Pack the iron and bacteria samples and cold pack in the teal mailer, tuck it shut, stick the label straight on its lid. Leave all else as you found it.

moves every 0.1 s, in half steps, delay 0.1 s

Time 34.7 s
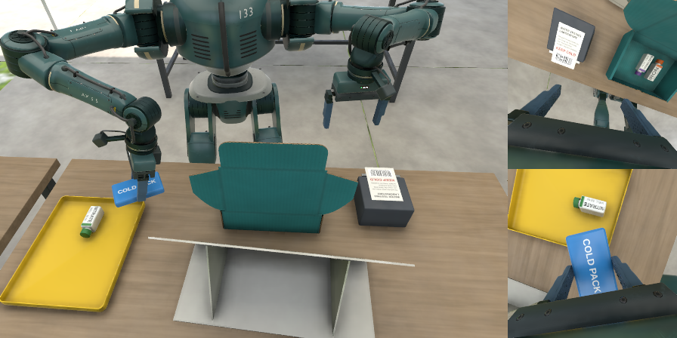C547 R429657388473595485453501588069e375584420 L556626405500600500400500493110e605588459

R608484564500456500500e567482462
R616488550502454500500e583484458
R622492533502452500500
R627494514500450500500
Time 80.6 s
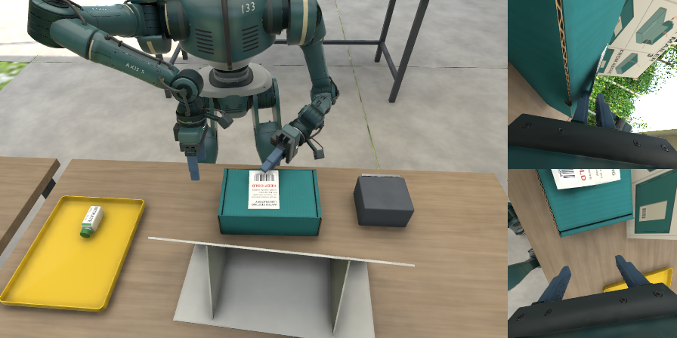C547 R462653395499598479497479402082e395569423 L503656395436523427499404471013e560670503

L500498504
L501496510
L501494522
L501490526504500498487
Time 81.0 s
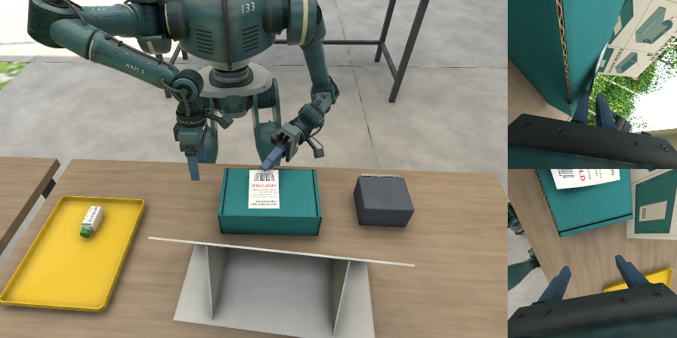C547 R462653395499598479497479402082e395569423 L503656398436523427499404471013e561670505

L500482512512504484500
L497478490521508471500
L498480468528508462500
L498488454531508458500
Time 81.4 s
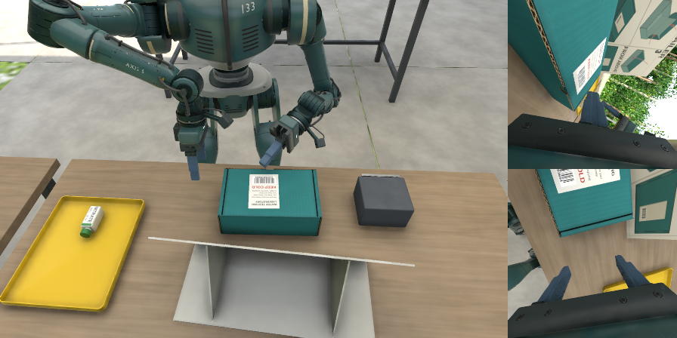C547 R462653395499598479497479402082e395569423 L503652397439543434481411459000e562669491

L498504434533508456500
L496520418533508456500
L497528416527508460500
L499528426522506469500
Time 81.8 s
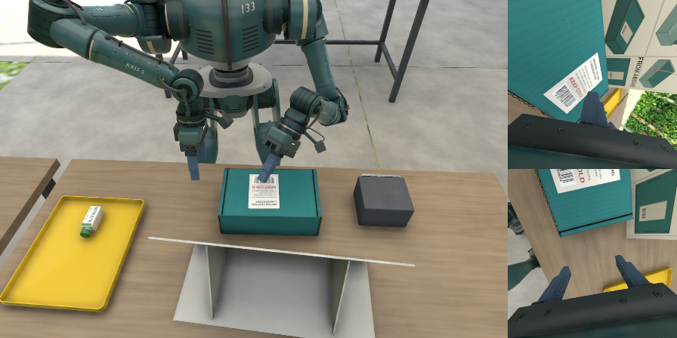C547 R462653395499598479497479402082e395569423 L502654383452570448457429444000e561662466

L499522448515504478500
L498516468510502487500
L498520486505502493500
L500524496
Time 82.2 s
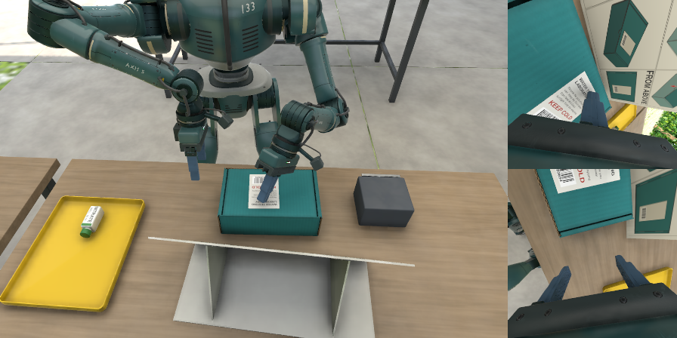C547 R462653395499598479497479402082e395569423 L502659373462582458445443439000e556654451

L500520500
L500508500
L500496504
L501482512
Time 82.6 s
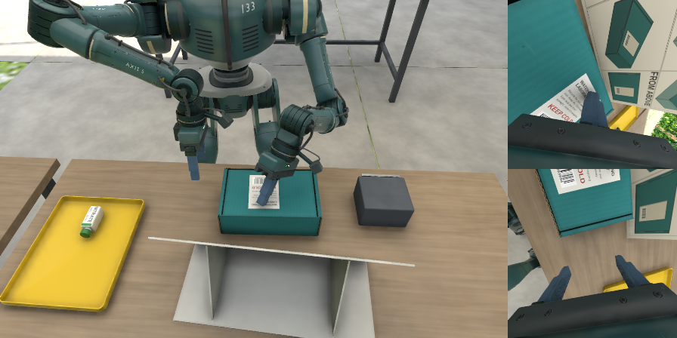C547 R462653395499598479497479402082e395569423 L502660373462582457445443439000e556654451

L503482538
L504496560
L502516546
L500526518
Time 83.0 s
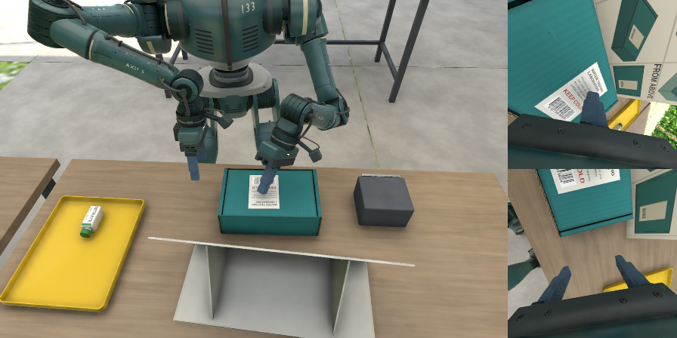C547 R462653395499598479497479402082e395569423 L502660382462582457445443439000e558657456

L500520502
L500506500
L500492504
L500480512
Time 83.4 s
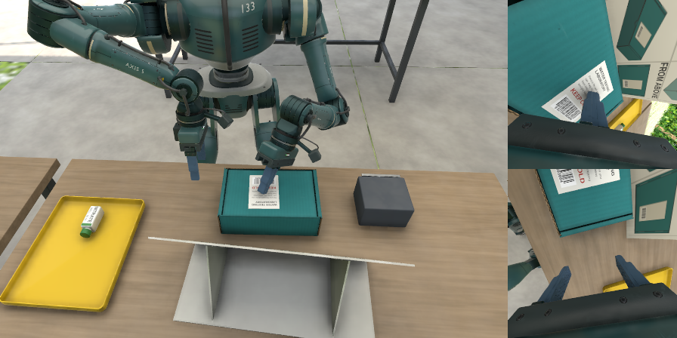C547 R462653395499598479497479402082e395569423 L502661382462582457445443439000e559658457

L501482538
L504498560
L504518546
L500526518
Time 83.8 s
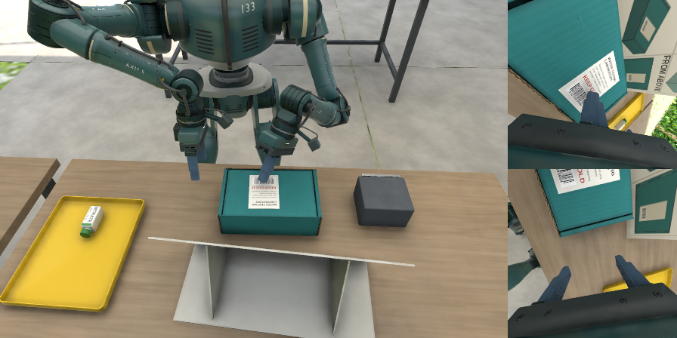C547 R462653395499598479497479402082e395569423 L503660391462582457445443439000e561660462

L498518502500500500500
hold
hold
L500498500
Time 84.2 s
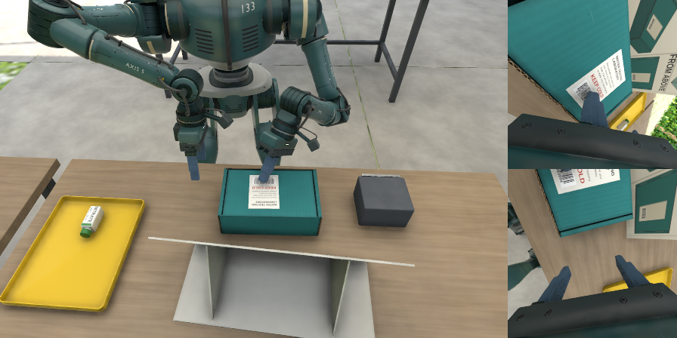C547 R462653395499598479497479402082e395569423 L503661392462582457445442439000e561661463

L500484500502500500540
L506460501500500500540
L517442508500500500540
L545442523500500500540e535476490
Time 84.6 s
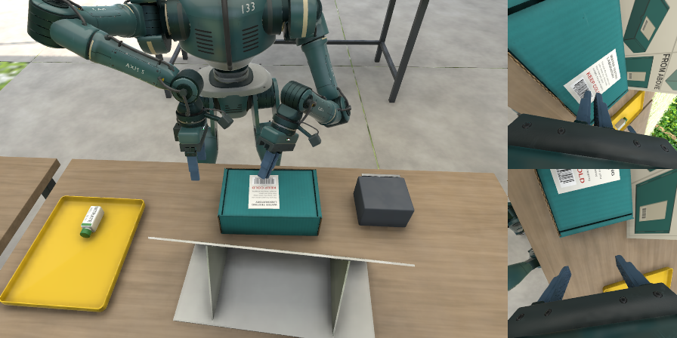C547 R462653395499598479497479402082e395569423 L504654393462582457445443439016e561659460

L573448535500500500540e580464508
L590454543500500500540e610452528
L588460545500500500540e602452540
L578466541502500500537e588454543
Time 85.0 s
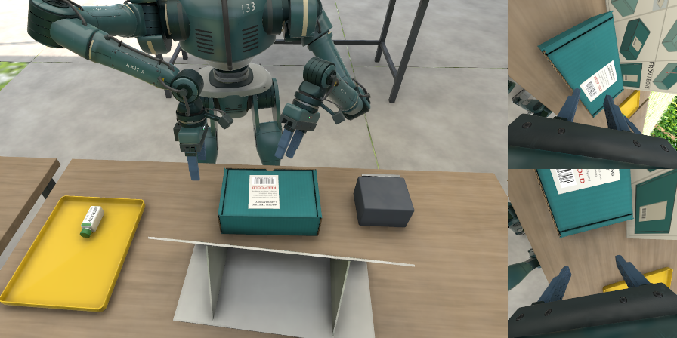C547 R462653395499598479497479402082e395569423 L521644401462582457445442439052e580650465

L563474534e570460542
L545482523e544474533
L528490515e523488521
L513494506
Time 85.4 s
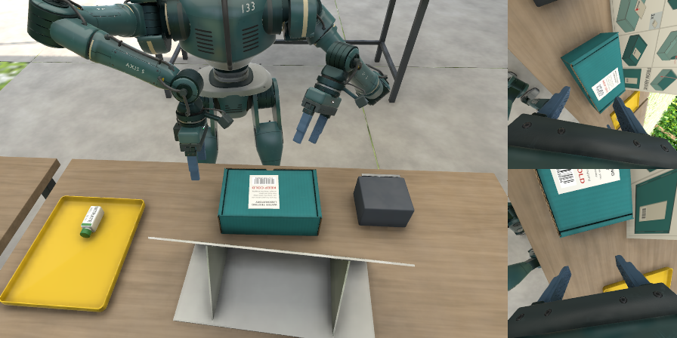C547 R462653395499598479497479402082e395569423 L531640406462582457445443439080e590644472

hold
hold
hold
hold
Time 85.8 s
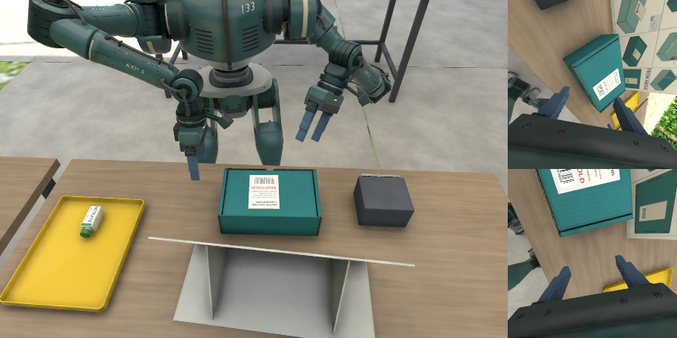C547 R462653395499598479497479402082e395569423 L531640407462582457445443439080e591644472

hold
hold
hold
hold
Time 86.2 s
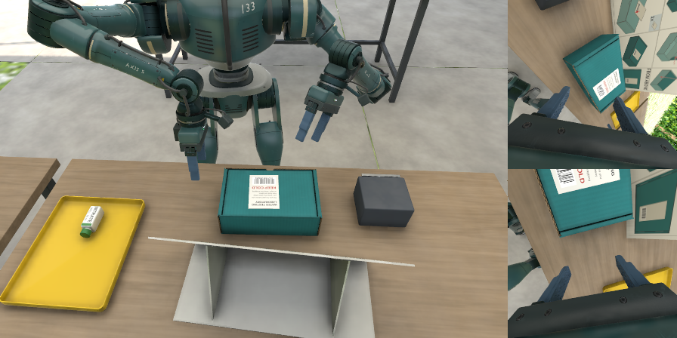C547 R462653395499598479497479402082e395569423 L531640407462582457445443439080e591644472

hold
hold
hold
hold
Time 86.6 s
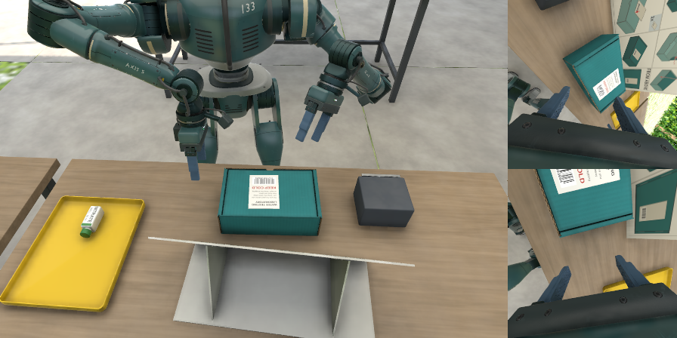C547 R462653395499598479497479402082e395569423 L531640407462582457445443439080e591644472

done
